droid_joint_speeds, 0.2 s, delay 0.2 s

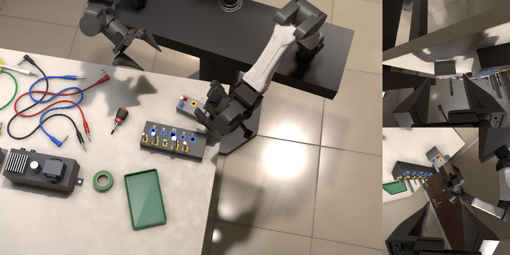R joints 6 -14 129 22 33 -9, 334 -133 215, 29 87 -39, -73 46 50, 75. L joints 23 23 117 22 40 -67, 368 58 46, -11 -79 -61, 99 -14 0, 75. Camera 956 229 1461, -34 -13 -93, -34 94 0

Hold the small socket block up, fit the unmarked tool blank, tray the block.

[0.18, 0.17, -0.34, 0.43, 0.09, -1.15, 0.00, 0.12, 0.13, 0.03, -0.29, 0.04, 0.16, 0.18]
